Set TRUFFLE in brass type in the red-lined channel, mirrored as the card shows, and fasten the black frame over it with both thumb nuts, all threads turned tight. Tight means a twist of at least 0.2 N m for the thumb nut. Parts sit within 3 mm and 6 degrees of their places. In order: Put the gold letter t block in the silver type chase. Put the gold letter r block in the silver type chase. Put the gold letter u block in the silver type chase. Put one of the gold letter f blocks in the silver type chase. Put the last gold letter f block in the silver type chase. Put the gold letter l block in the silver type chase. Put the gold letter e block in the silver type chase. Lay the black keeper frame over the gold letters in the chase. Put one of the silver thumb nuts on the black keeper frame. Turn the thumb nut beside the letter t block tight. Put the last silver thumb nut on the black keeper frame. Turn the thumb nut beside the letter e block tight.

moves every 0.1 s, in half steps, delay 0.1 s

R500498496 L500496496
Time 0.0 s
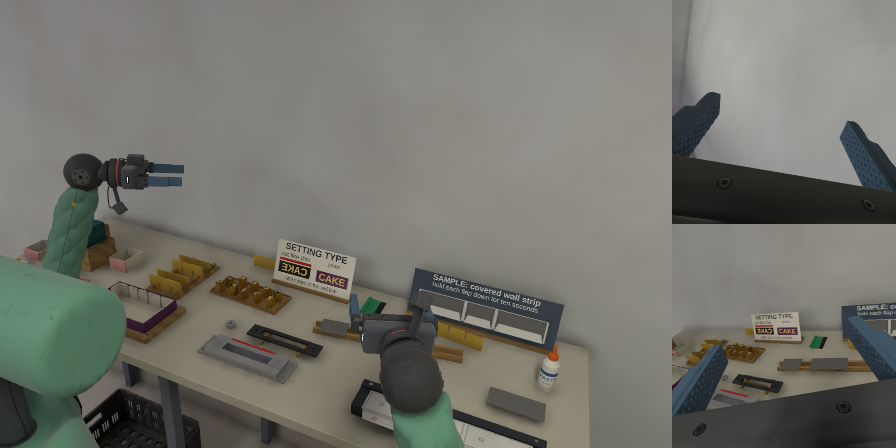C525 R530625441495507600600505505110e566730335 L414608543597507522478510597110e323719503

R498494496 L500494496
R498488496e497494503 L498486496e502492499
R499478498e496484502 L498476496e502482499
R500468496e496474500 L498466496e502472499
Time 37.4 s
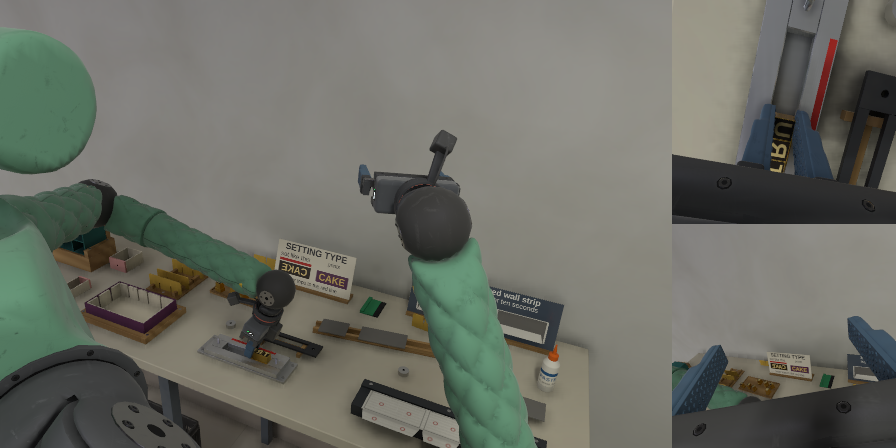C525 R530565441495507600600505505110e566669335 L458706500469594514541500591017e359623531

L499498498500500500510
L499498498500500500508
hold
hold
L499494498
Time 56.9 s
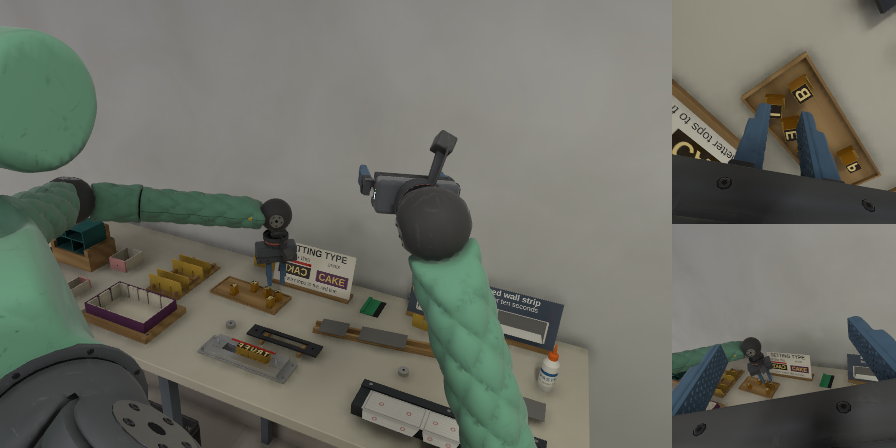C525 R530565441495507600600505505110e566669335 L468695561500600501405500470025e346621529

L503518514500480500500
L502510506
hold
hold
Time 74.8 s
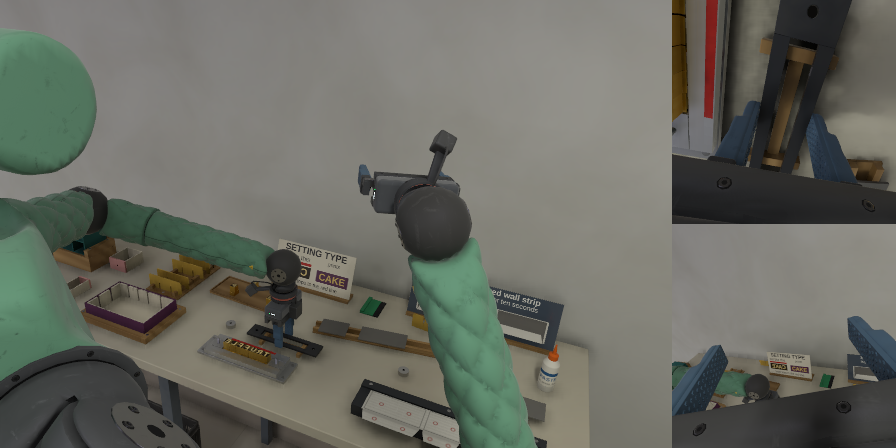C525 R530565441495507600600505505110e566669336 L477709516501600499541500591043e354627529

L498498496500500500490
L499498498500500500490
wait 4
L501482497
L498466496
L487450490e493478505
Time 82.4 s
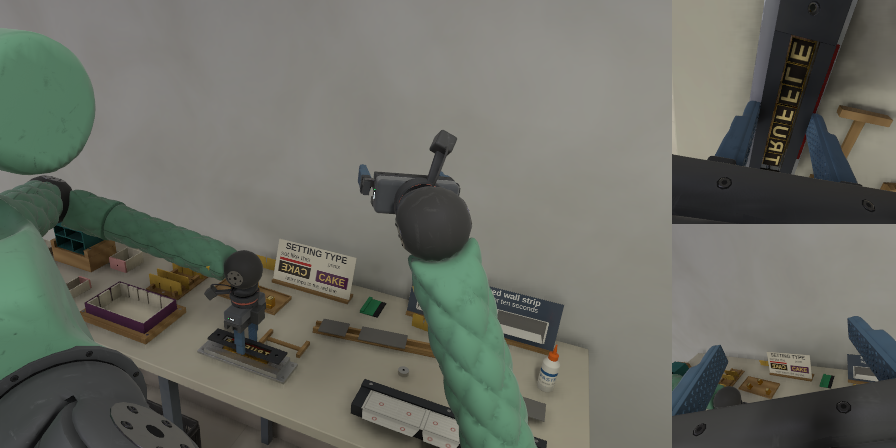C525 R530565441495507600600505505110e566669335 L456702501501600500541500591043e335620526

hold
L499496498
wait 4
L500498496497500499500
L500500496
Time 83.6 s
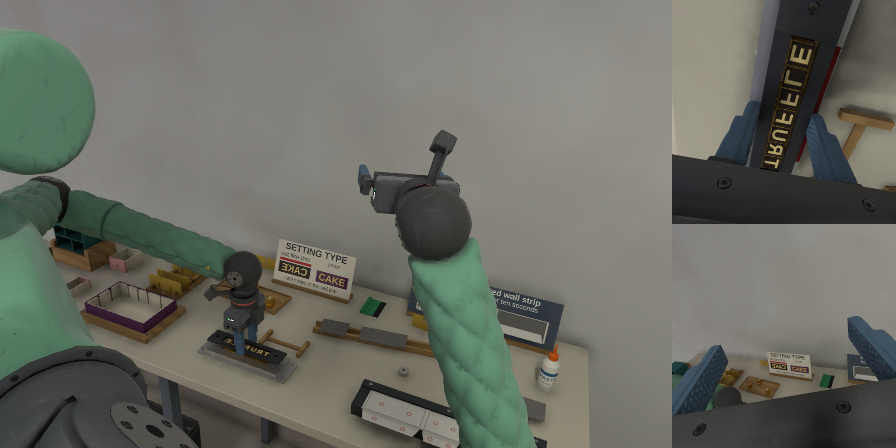C525 R530565441495507600600505505110e566669335 L456703501501600499541501591043e335620526

L500502496
L499502498
L499504498
L499506498
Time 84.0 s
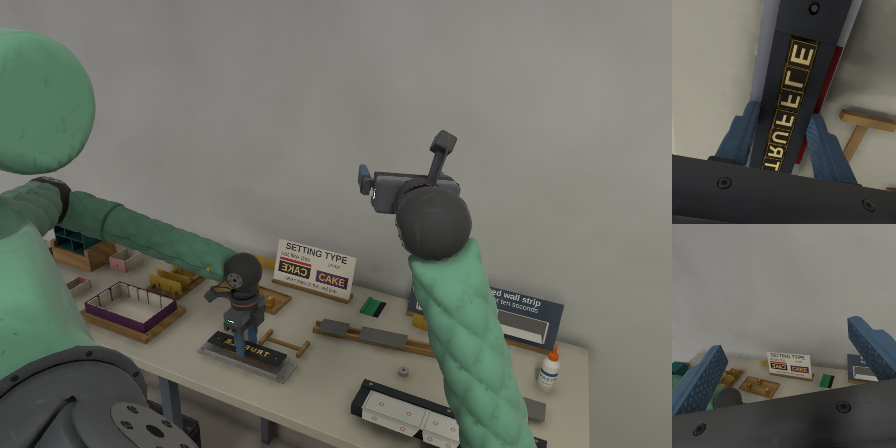C525 R530565441495507600600505505110e566669335 L456704501501600499541501591043e335621526

L498506496
L498506496
L501504497
L501502497
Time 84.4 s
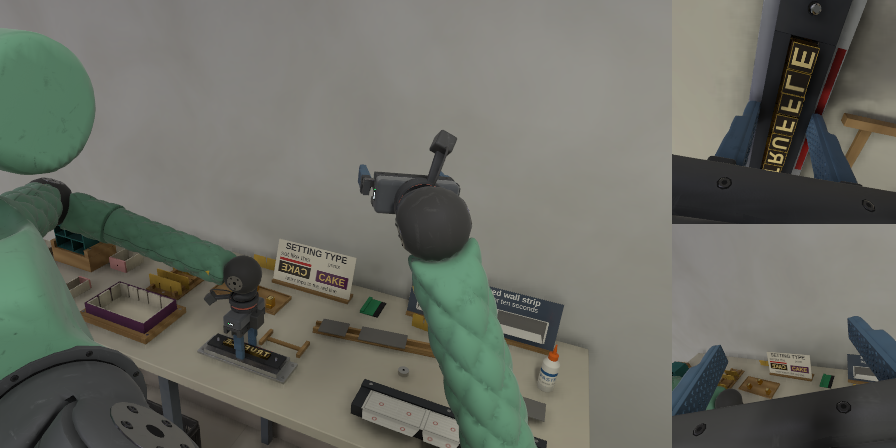C525 R530565441495507600600505505110e566669335 L456706501501600499541501591043e335621526

L499500498
L499500498
hold
hold
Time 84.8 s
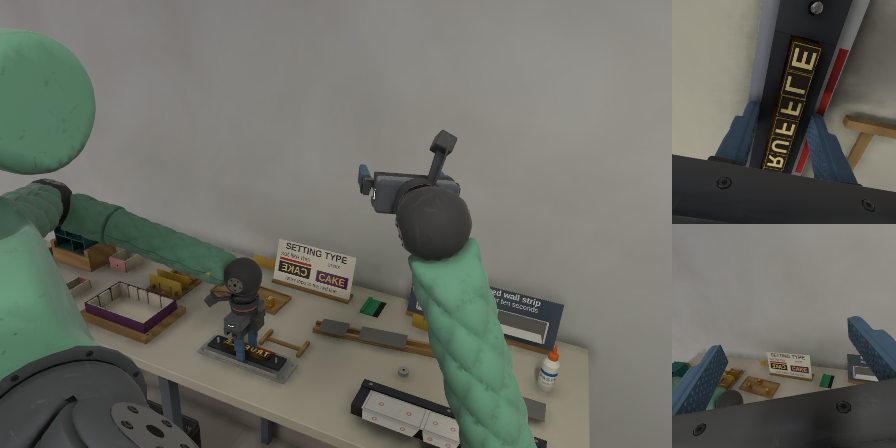C525 R530565441495507600600505505110e566669335 L456707501501600499541501591043e335622526

L499496498
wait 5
L501496497500500500511
hold
hold
L499498498
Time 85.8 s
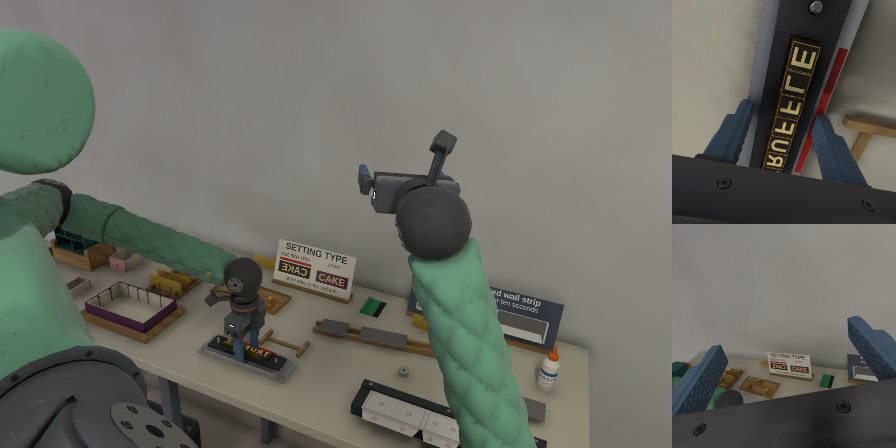C525 R530565441495507600600505505110e566669335 L456707501501600499541501591054e335622526

L499486498
L498466496
L516452496502490499488
L547446494503474497500
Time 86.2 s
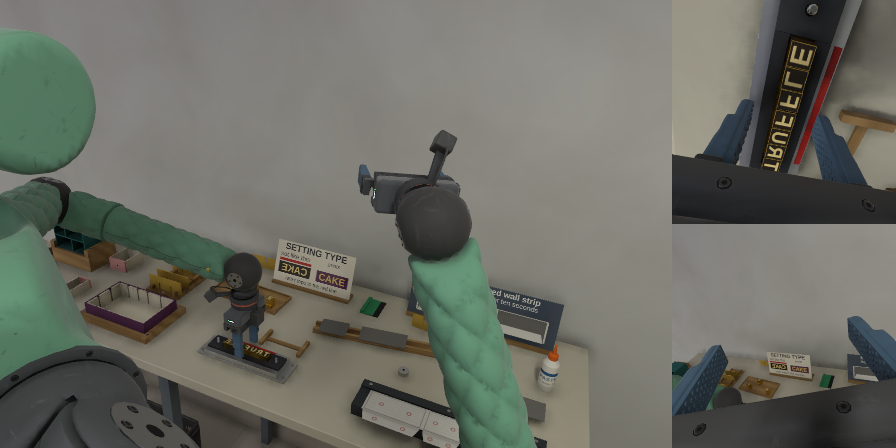C525 R530565441495507600600505505110e566669335 L456703501501600499540501592054e335621526

L579450491506462493500
L600460491510452487500
L607470492512446482500
L609476492513446475500
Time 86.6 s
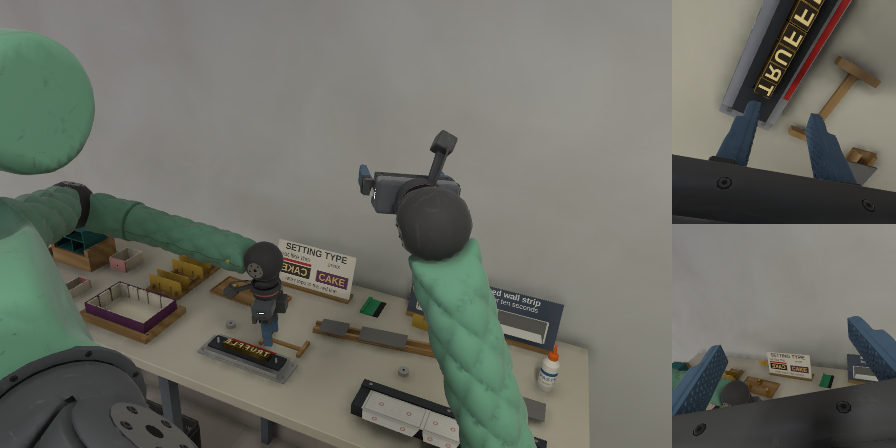C525 R530565441495507600600505505110e566670335 L474694500508600505510494599042e347624529

L611478491512444471500e588538503
L608482490506446472500
L610484489498446475500
L611490487492446480500
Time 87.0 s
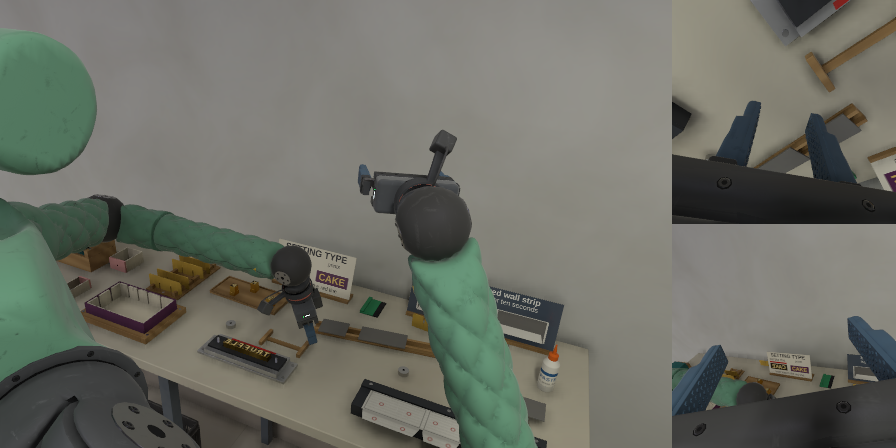C525 R530565441495507600600505505110e566669336 L498690498522596517467491594042e364632529

L609494487485446489500
L606496484478446498500
L602498484475446508500
L597502484476446514500
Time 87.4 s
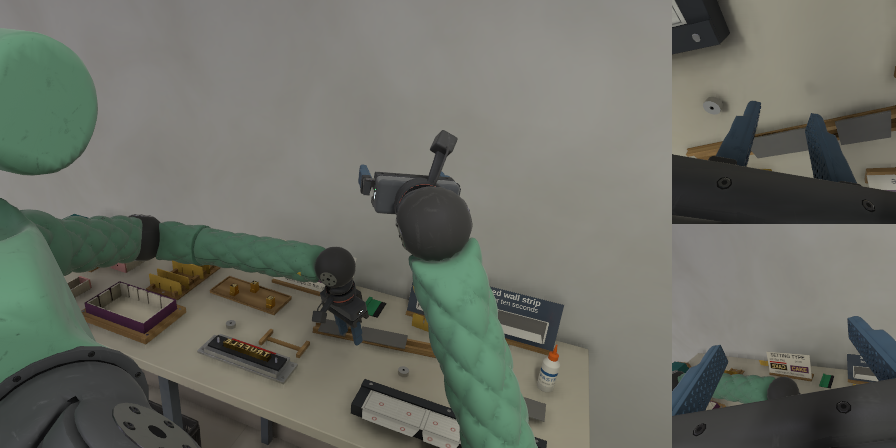C525 R530565441495507600600505505110e566669336 L522689496520597513432504573042e387642526

L596508482479446517500e636520461
L593514483483448518500
L585518486486452514500
L569528489493462509500
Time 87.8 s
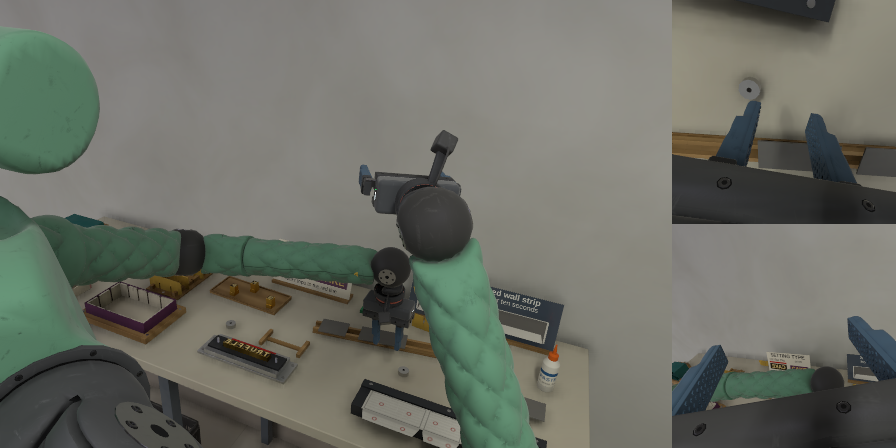C525 R531565441495507600600505505110e566669336 L543692493504600502408502539042e415646518

L547532494497474503500
L524530496500484500500
L508522499
hold
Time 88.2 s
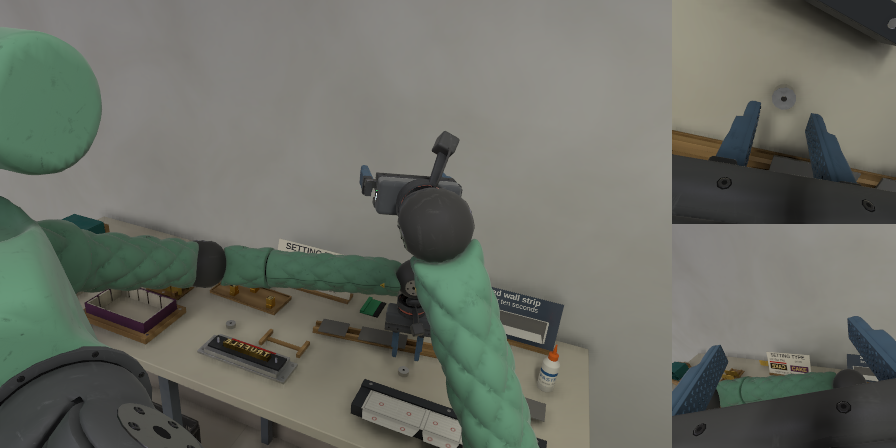C525 R531565441495507600600505505110e566669336 L553699491500600500402500522042e427650511

L498498501
L498496501500500500500
hold
L497502499500502500500
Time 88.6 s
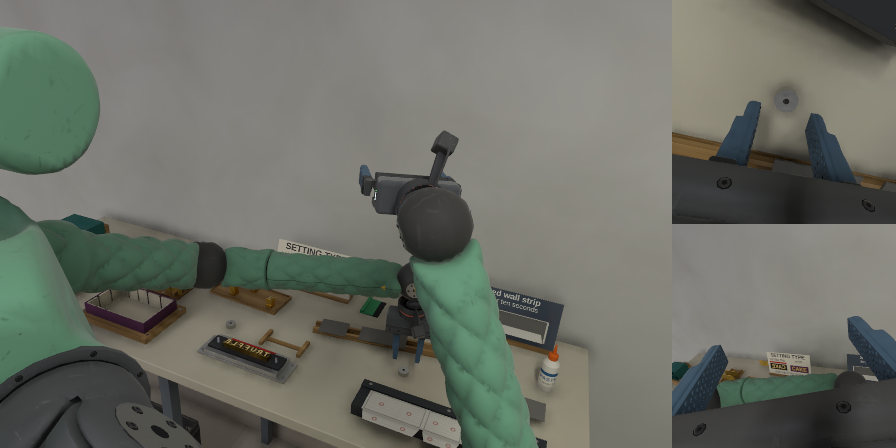C525 R531565441495507600600505505110e566669335 L553700491500600500402500522042e428651511

L498508501500504500500
L496514502500510500500
L496520500499518498500
L496524500499518498500
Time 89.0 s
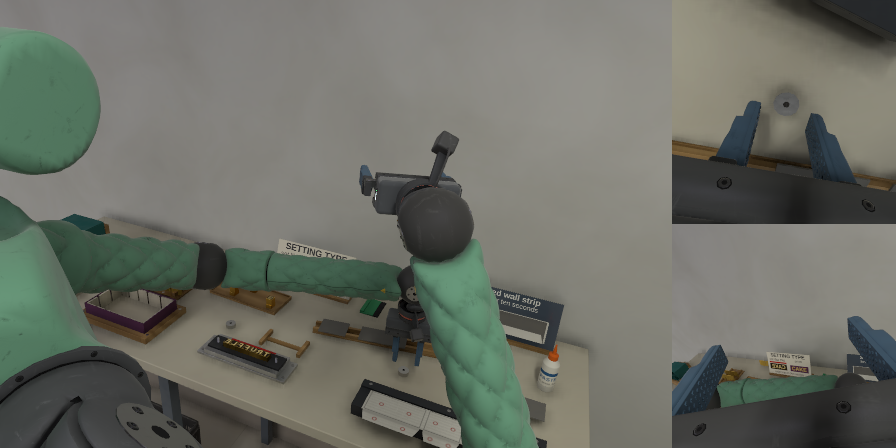C525 R531565441495507600600505505110e566669336 L553703491500600500404500528042e428651510

L496526500500510500500
L497524499
L497518499
L497508499
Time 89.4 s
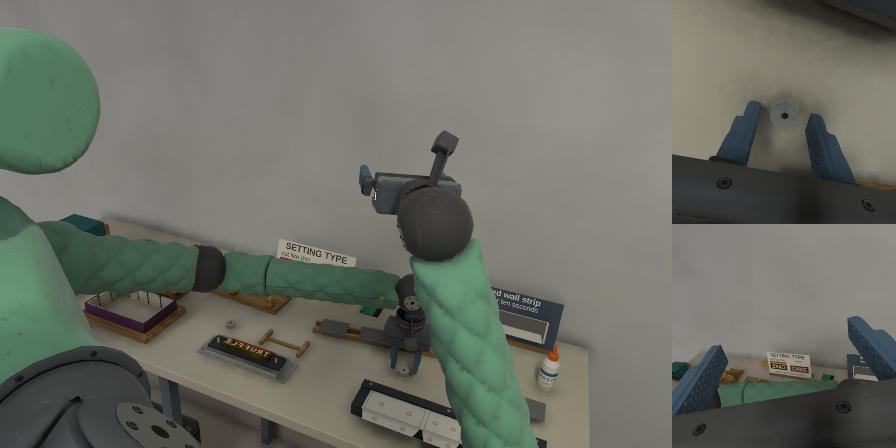C525 R531565441495507600600505505110e566669336 L553709491500600500406500534042e427653510

hold
L497498499500500500460
L497498499500500500460
L498498501500500500460
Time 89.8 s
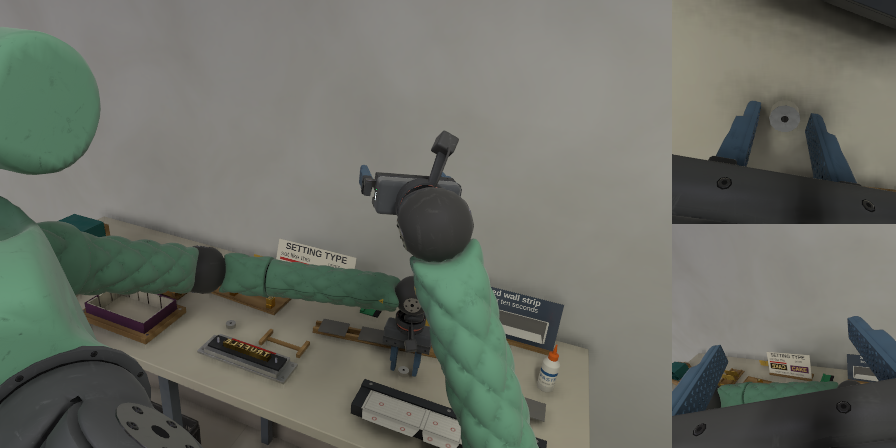C525 R531565441495507600600505505110e566669336 L553710491500600500406500534032e427653509

L498498501500500500476
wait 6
L496498500
L494498502
hold
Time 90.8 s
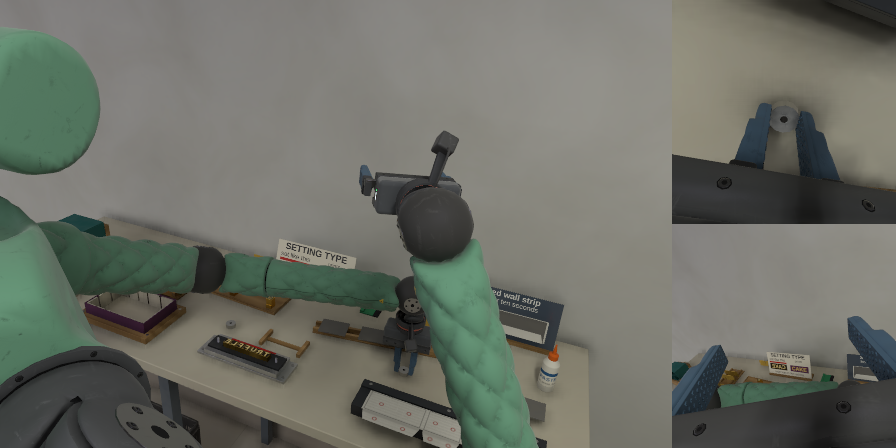C525 R531565441495507600600505505110e566669336 L553710492500600500406500534024e427653509

hold
hold
L498480501
L494460502
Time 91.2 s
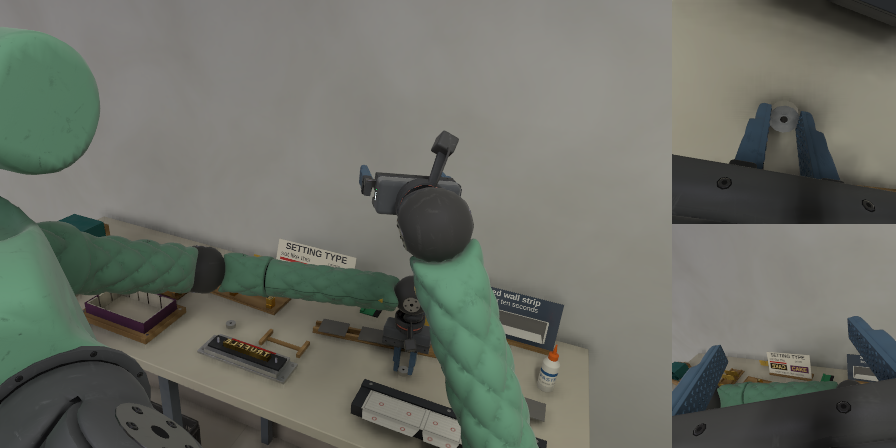C525 R531565441495507600600505505110e566669336 L552710492500600500406500534024e427653510

L487436501500496500500
L476420499499488498500
L448426500503474492500
L420444500507460484500
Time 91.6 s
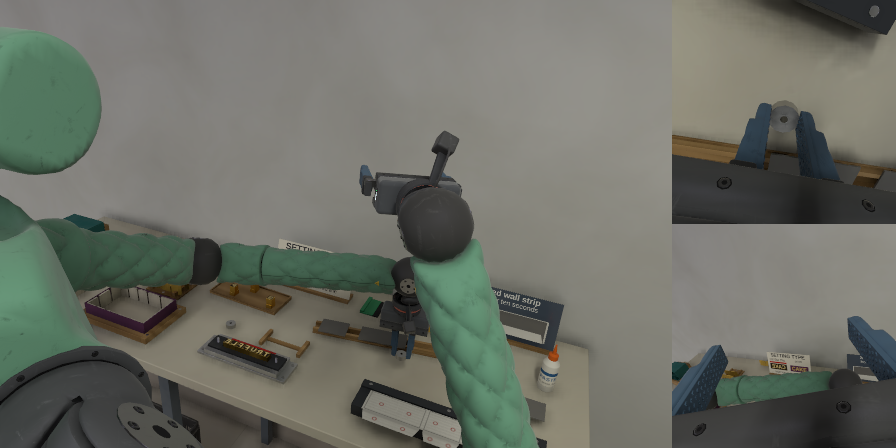C525 R531565441495507600600505505110e566669336 L549696492501600500404501528024e425649513

L405462500508454477500
L406474502507454475500
L405484500505452476500
L404490498503450481500
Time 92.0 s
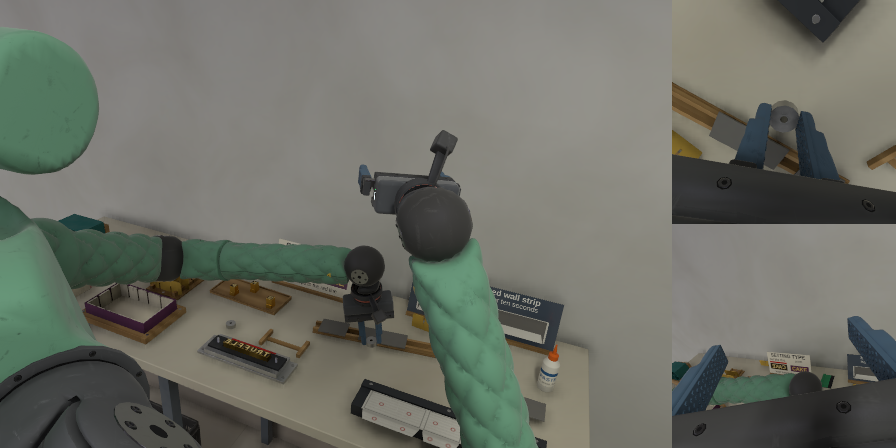C525 R530564441495507600600505505110e566669336 L529689492517598509402517494024e402652519

L399496496496450491500
L396500495489450500500
L393506492482450509500
L393510492479450517500
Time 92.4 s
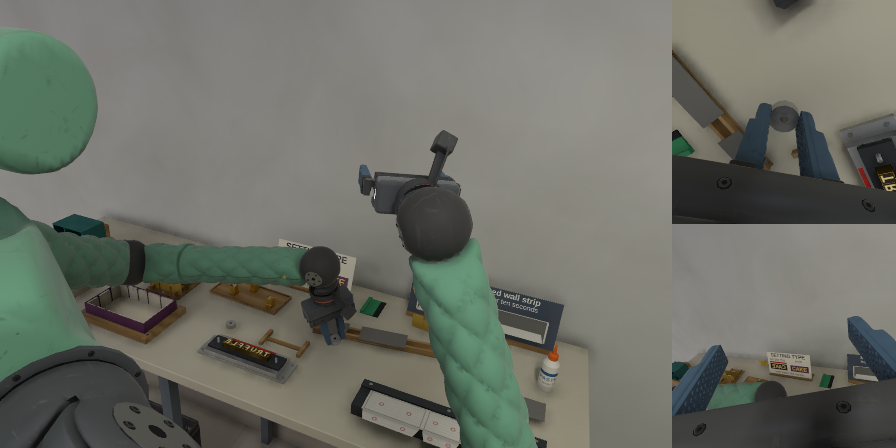C525 R530565441495507600600505505110e566669335 L507688492518598512412521457024e380656519

L395514491480452519500
L404518492483456518500
L417524493488462513500
L435526494491470510500
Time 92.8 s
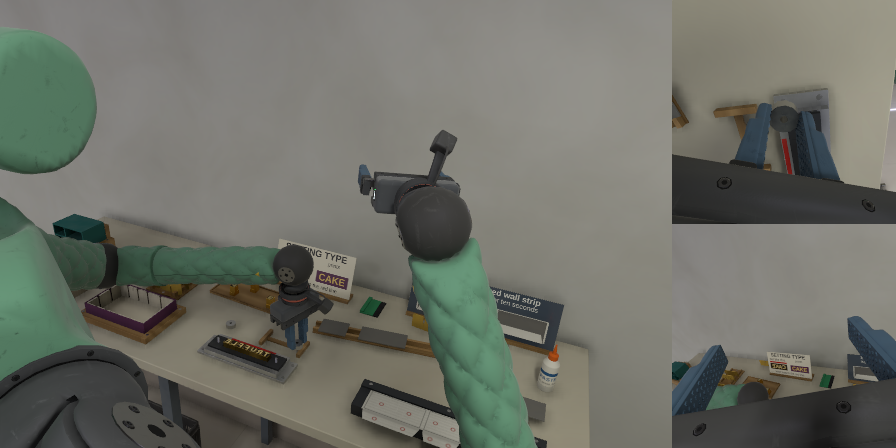C525 R530565441495507600600505505110e566669335 L485692491503600502431504428024e364658517

L459526495495480504500
L481524497499490503500
L492514497
hold
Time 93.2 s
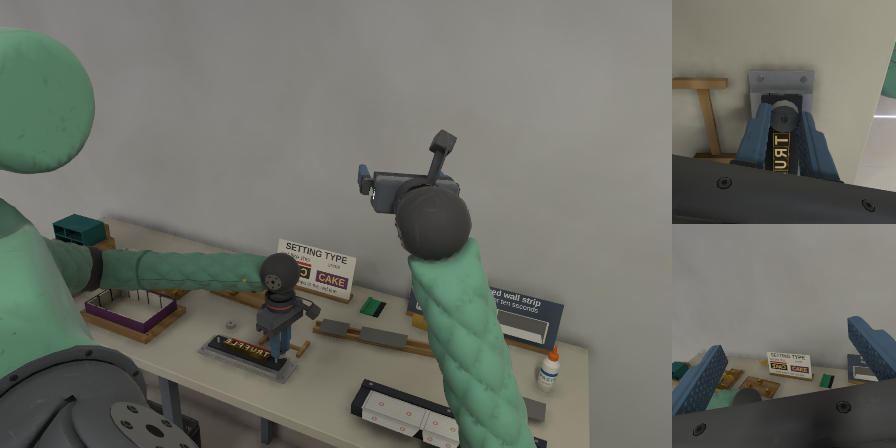C525 R530565441495507600600505505110e566669335 L477698490500600499441499420024e355659515

hold
hold
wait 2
L503496497
hold
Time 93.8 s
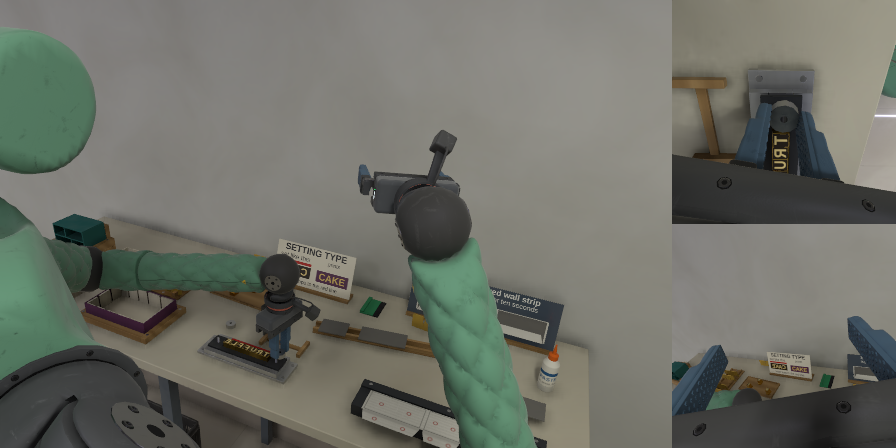C525 R530565441495507600600505505110e566669336 L477698490500600499440499420024e355659515

hold
hold
hold
L496498500501500497500
L491500504
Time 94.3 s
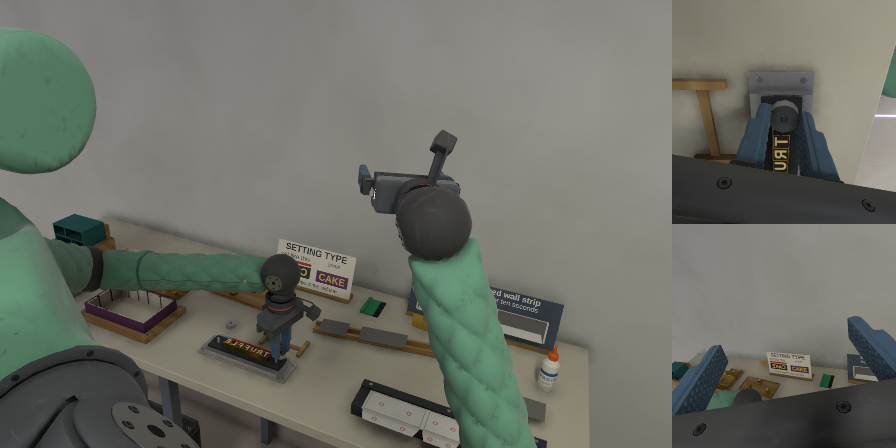C525 R530565441495507600600505505110e566669335 L478698490500600499440499420024e355659515

L487500505
L489502505
L493502503
L494504502
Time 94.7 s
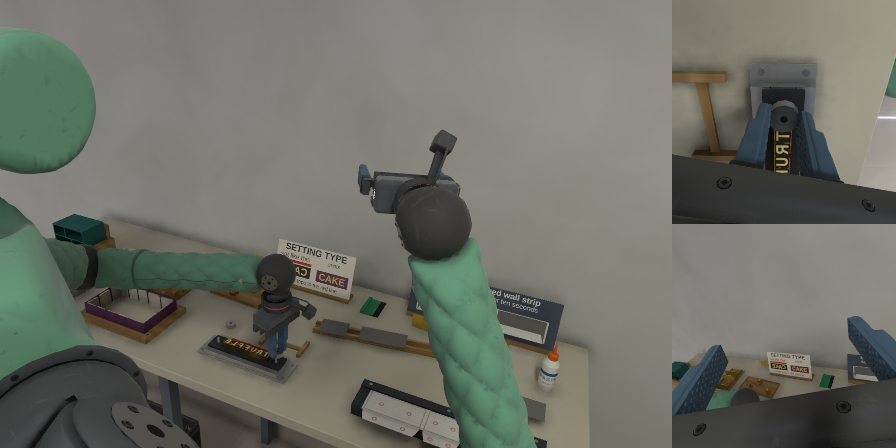C525 R530565441495507600600505505110e566669335 L475699492501600500440500420024e352658515

L497504499
L499506498
L499506498
L499506498
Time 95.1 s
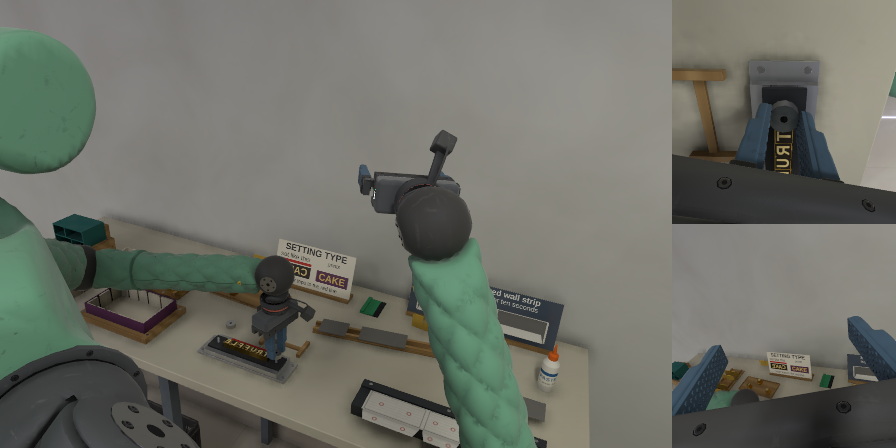C525 R530565441495507600600505505110e566669335 L475701492501600500440500420024e351658514

L501506497
L501506497
hold
hold
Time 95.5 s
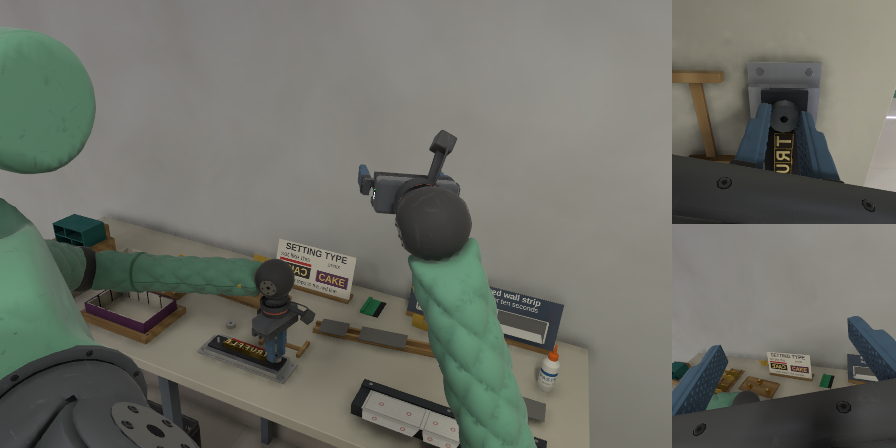C525 R530565441495507600600505505110e566669335 L475702492501600500440500420024e351659514

hold
L499498498500546500500e508482514
L499498498502592499500
L499498498502608499500
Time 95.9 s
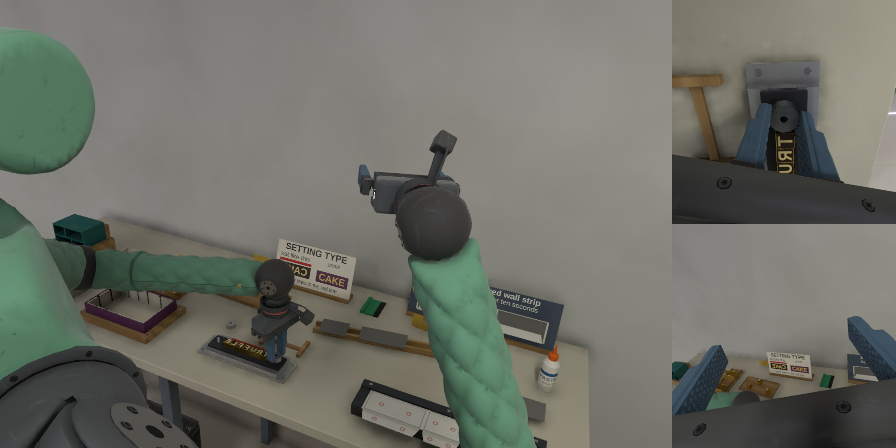C525 R530565441495507600600505505110e566669336 L475702492501600499430500429024e351657515

L499498498503610501500
L499498498503610501500
L499496498502610499500
L499496498502608499500
